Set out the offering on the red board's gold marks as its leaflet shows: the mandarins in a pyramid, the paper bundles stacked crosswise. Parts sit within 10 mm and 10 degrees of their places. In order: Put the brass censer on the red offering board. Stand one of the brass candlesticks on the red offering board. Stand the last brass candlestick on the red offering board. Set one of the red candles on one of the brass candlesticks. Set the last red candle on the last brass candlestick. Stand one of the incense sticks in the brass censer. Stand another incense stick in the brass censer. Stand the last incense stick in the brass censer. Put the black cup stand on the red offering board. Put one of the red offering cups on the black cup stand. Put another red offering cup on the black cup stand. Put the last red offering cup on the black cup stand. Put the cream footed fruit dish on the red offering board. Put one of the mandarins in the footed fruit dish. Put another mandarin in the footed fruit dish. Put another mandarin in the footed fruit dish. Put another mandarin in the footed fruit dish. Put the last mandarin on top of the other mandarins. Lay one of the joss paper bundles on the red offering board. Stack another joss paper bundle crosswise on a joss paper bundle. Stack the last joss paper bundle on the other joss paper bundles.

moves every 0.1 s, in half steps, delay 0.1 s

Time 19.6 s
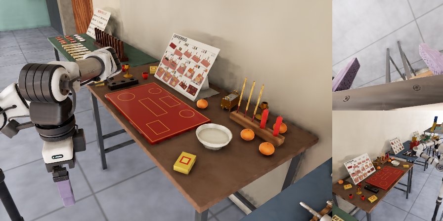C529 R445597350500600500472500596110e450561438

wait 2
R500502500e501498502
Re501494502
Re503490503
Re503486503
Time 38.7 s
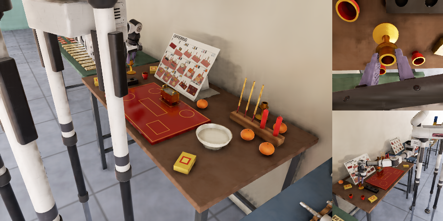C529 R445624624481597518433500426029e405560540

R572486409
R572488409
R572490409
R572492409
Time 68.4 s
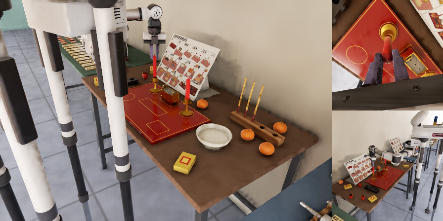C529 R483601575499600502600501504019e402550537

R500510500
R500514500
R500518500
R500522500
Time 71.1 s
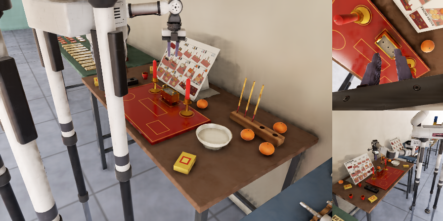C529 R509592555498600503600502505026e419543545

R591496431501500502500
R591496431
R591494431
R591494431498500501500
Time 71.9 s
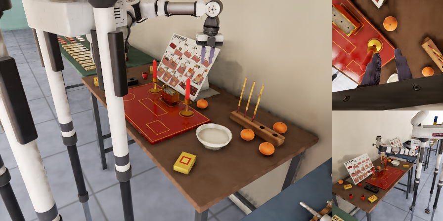C529 R547590525496600502600504505026e460538548

R591496431500500500500
R589496431
R589496431500500500500
R589496433501500502500
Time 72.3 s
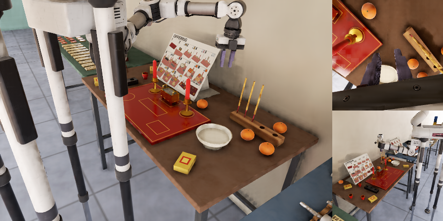C529 R565589510495600502600505505026e482536542

R591496433
R591500431e595510440
R589504431
R583514435500500500500
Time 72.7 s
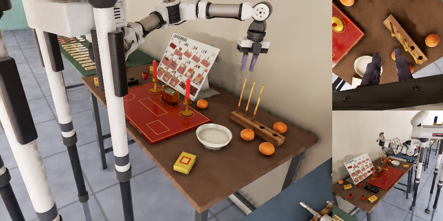C529 R584588495494600502600506505026e503536530

R574520444
R549530461
R524532483
R509522495
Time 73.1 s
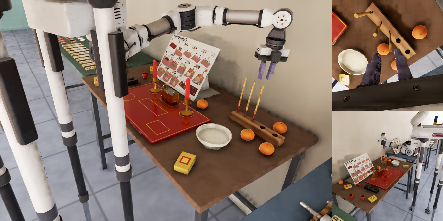C529 R597593485493600502600507505026e517539517

R502508499
hold
hold
R498512501
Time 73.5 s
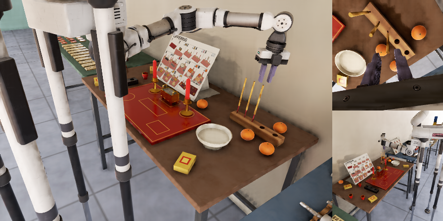C529 R598595485494600502600506505026e518541517

R498528501
R496548501498500501500
R497562503
R497564503
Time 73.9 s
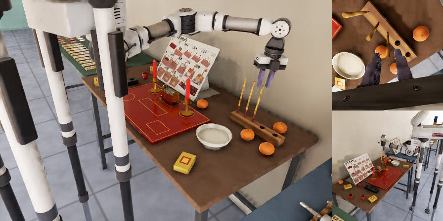C529 R597602485493600501600507505026e518543518

R496556501500500500475
R496542499
R498528499
R500514500
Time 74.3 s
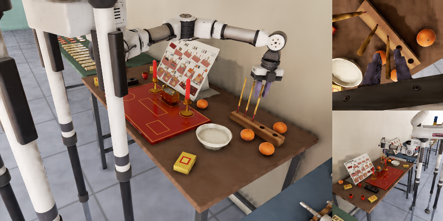C529 R596613485493600501600507505016e518549519

hold
hold
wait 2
R500486500
R500466500
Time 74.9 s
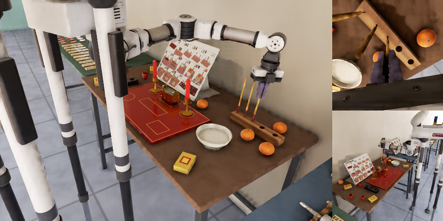C529 R597613485494600501600506505006e518550519

R500444500
R500430500
R497414503
R491402507
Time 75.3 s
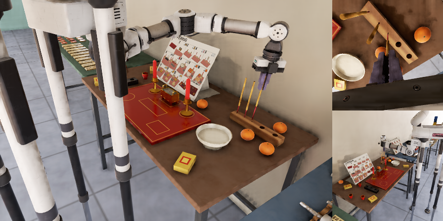C529 R596601485493600501600506505006e517545519

R480400512499500498500
R469406517
R458418526
R449428531500500500500e453468532
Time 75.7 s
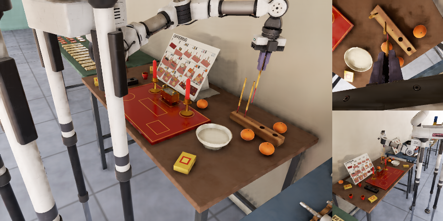C529 R592581488495600501600505505006e513534520

R436438537e439474542
R423448543499500498500
R414458549
R411468552
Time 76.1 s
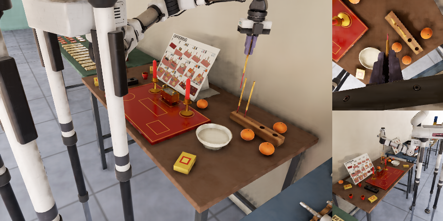C529 R577569496497600501600503505006e500528529

R407478553500500500500
R405486554
R405492554e401508540
R405496554498500501500e400516536
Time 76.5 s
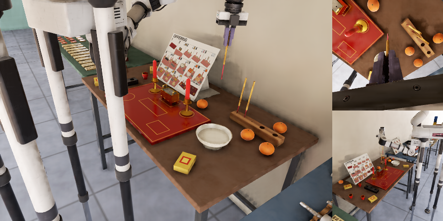C529 R558564508497600502600503505006e481525539

R405504554498500499500e397520531
R405512554
R405520554
R407524553500500500500e384500501
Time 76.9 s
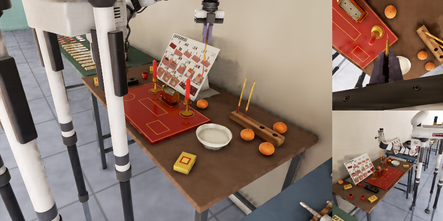C529 R538565519499600501600501505006e459528546

R408530551e386502495
R410536548499500498500e392520493
R416546549e400538493
R421554545e406528485
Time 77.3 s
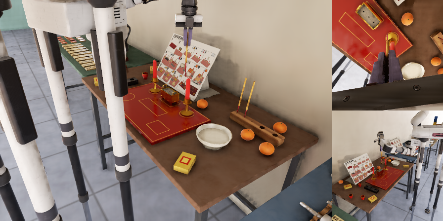C529 R519572530500600501600500505006e435531546

R437564534500500500500e424512480
R457566525e444514485
R477560515
R491548505
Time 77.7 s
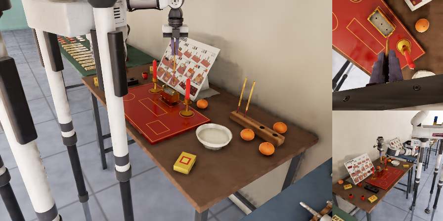C529 R507585537500600500600500505006e419536543

R500526500
hold
R500500500
hold
R500502500
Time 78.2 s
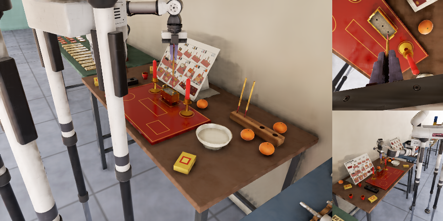C529 R507590537500600501600500505006e417539543

R502516499
R501530498
R502532499
R502526499
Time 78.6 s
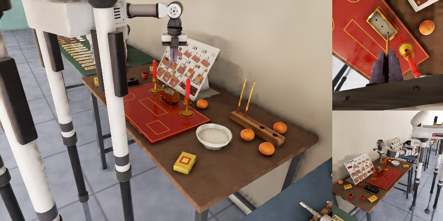C529 R507594537500600500600500505006e417540543

R500520500
R500516500
R500508500
hold
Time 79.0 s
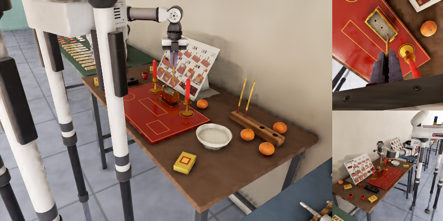C529 R507598537500600501600500505006e418542544

hold
R500512500
R500526500
R500534500
R500532500500500500512
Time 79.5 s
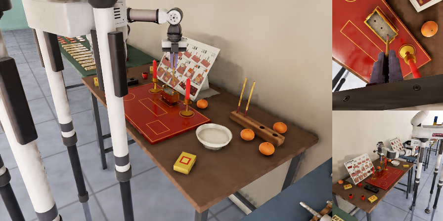C529 R507601537500600501600500505006e418544544

R500522500
R500512500
hold
hold
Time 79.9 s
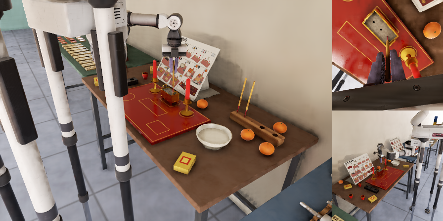C529 R507606537500600501600500505018e418546544

hold
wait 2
R500480500
R500458500
R500432500
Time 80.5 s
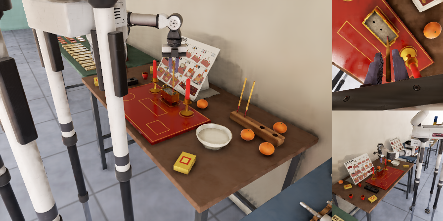C529 R507605537500600501600500505018e418545544

R501418498
R514424492
R533442484500500500508e538474508
R560464471
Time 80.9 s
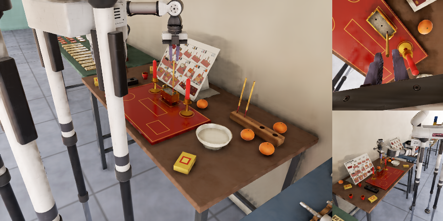C529 R508589536500600501600500505018e419537543

R582480460499500502500
R595490453
R599496451501500502500
R599502451501500502500
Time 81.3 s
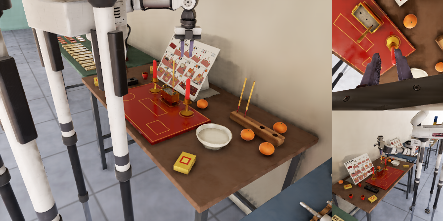C529 R524584529499600500600501505026e436532547

R599504451501500502500
R597506452501500502500e614496491
R597506452e612502485
R599506451501500502500e611506479
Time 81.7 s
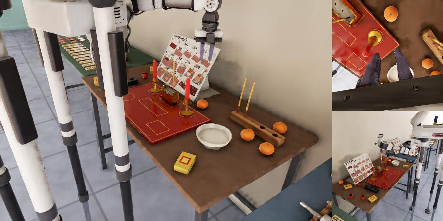C529 R544584518497600500600503505026e461530546

R599506451
R597506454
R597506454502500501500
R597510452
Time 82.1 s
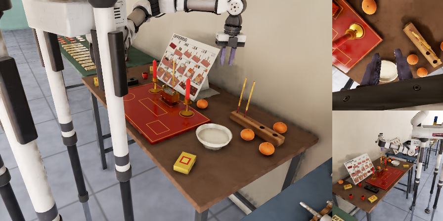C529 R565586508495600500600505505026e484531540

R595514453
R588524459500500500500
R577530464
R551536475500500500500
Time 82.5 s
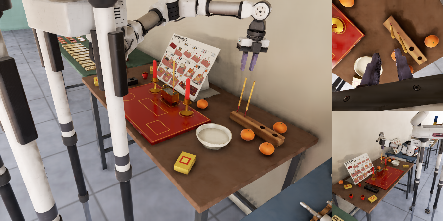C529 R584589497494600501600506505026e504533528

R524534489
R506522500
hold
R500500500
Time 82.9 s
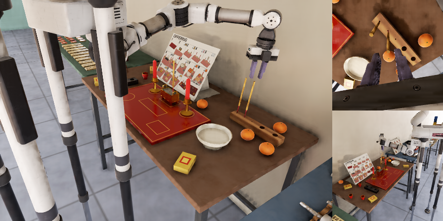C529 R591595494493600501600507505026e511537524

hold
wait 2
R500512500
R498528501
R496550501
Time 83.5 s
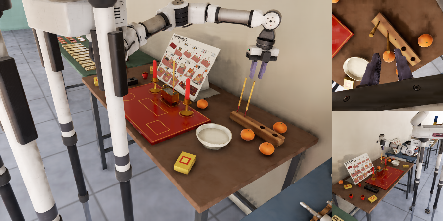C529 R591596494494600501600506505026e510537524

R496562501
R496564501
R496556501500500500474
R496542501
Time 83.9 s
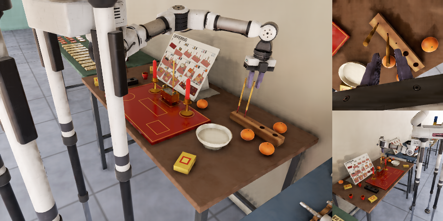C529 R591607494493600501600507505026e511543525

R498528501
R500514500
hold
hold
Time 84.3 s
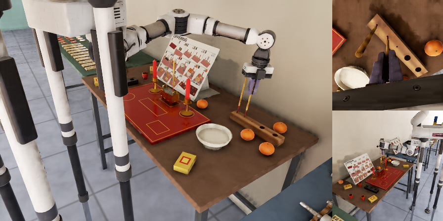C529 R590613494494600501600506505007e511546526

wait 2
R500486500
R502468499
R502448501
R502442506
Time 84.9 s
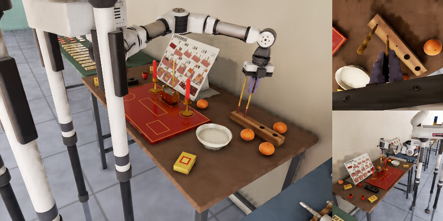C529 R591611494494600501600506505006e510544526

R492444529500498500500
R482450555500494500500
R470458579500490500500
R465466591499488498500e448490537
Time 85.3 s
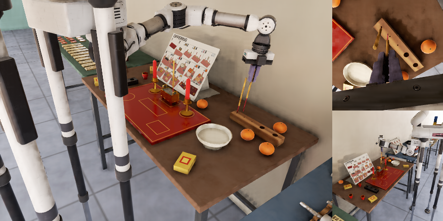C529 R589599500494600501600506507006e507538527

R463472596499488498500
R461478598500486500500
R459478599502486499500
R456480595501486498500
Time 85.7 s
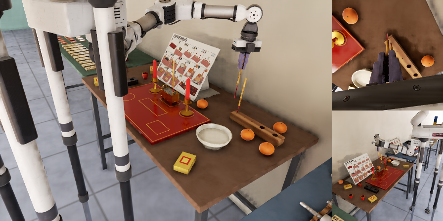C529 R582593520495600500599505516006e496536535

R450480589499488498500
R442480583499488498500
R431480573500488500500
R422478562502488499500
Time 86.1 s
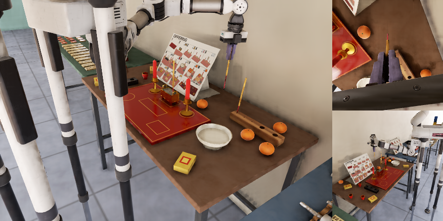C529 R571588539496600500597503525006e483534541

R415478545502488499500
R409478530499488498500
R402480515499486498500
R399480503499486498500e398488506
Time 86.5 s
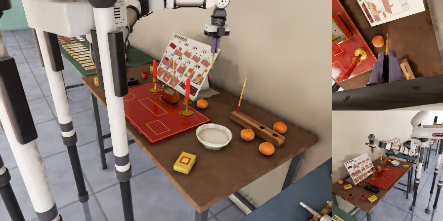C529 R554584549498600500594502534006e465530545

R396480492500488500500e396490500
R396482484498488501500
R396486477498486501500
R396492477500486500500
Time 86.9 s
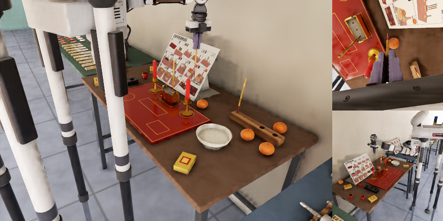C529 R532580549499600501591501542006e443527546

R398500479499488498500
R405512479499488498500
R422530482498490501500
R447544488498492501500
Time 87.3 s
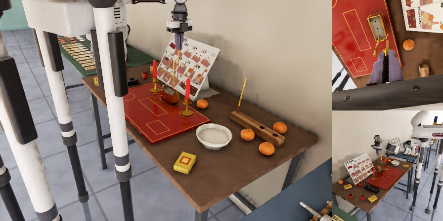C529 R511580544500600501586499551006e421526541

R471546494
R489540497
R498524501
R500510500
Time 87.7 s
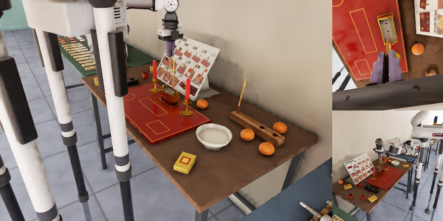C529 R503589543500600500584500554006e413530539

hold
hold
R502516499
R502530501
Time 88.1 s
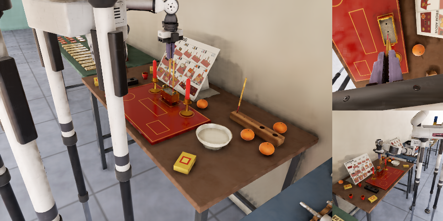C529 R503590543500600500584500554006e413530539

R502534501e500524508
R500528500e502518506
R499520498e499510502
R500514500
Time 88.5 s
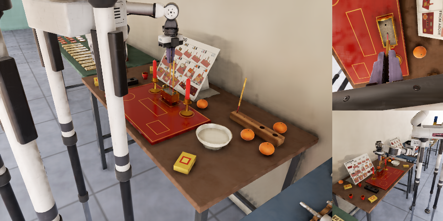C529 R504596543500600500584500554006e413534540

R500508500
hold
hold
R500500500
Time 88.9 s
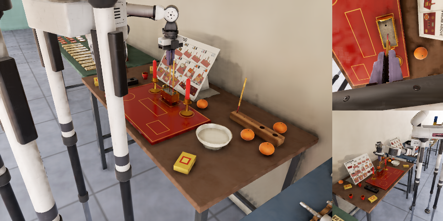C529 R503598543500600500584500554006e414535540

R500502500
R500512500
R500524500
R500532500
R500534500500500500512
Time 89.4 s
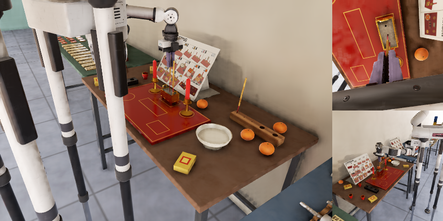C529 R503602543500600500584500554006e414536541

R500524500
R500512500
hold
hold
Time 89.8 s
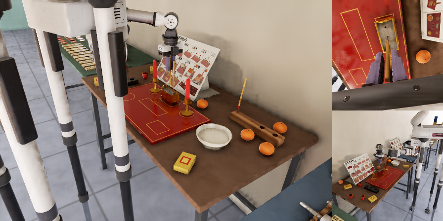C529 R503606543500600500584500554018e414538541

hold
hold
hold
R500482500
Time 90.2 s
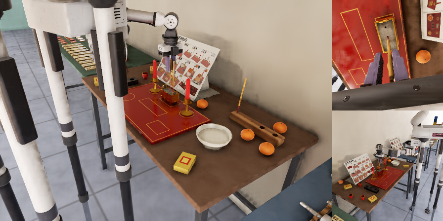C529 R503606543500600500584500554018e414538541

R500460500
R500434500
R501420498
R513424494
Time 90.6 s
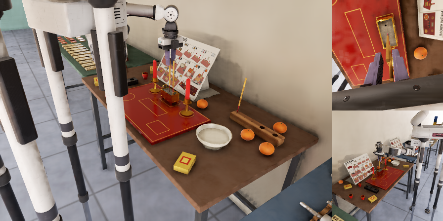C529 R503596543500600500584500554018e413534540

R530442487501502502508
R557462474501506502500e561480518
R581478463501508502500e584488526
R594490457501508502500
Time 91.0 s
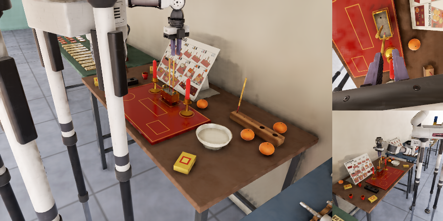C529 R512585539499600501586500552024e420527541

R596498456499508502500
R595500454499508502500
R595504454501510502500
R595506454501510502500
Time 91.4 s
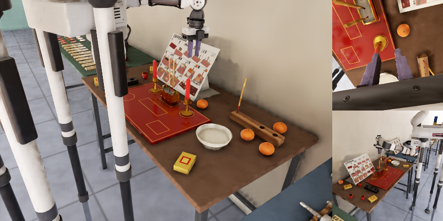C529 R532584529497600500589502546026e442525545

R596506456500508500500
R596506456500508500500
R596504456501508502500
R595506454501510502500e606514478
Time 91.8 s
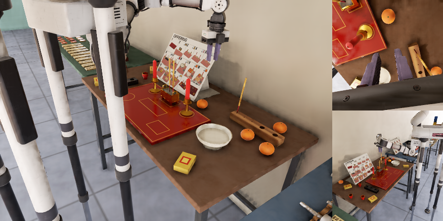C529 R552585520496600500591504540026e465525543

R595508454501510502500e603518473
R596512456500508500500e600518465
R594516457500508500500e597518460
R586522459502508501500e588522459
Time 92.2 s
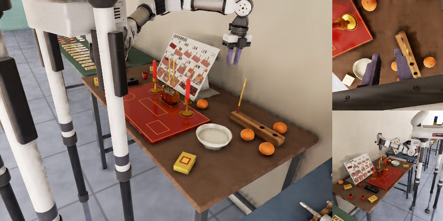C529 R572587510494600500594505535026e487528537

R573530465502508501500
R548534478
R523532492
R506520498
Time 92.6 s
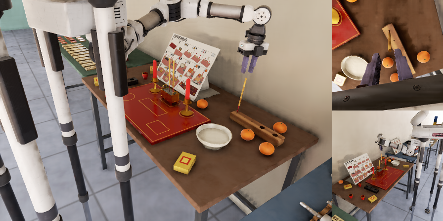C529 R585593503493600502595506530026e503533529

hold
hold
hold
R498512501
R498528501
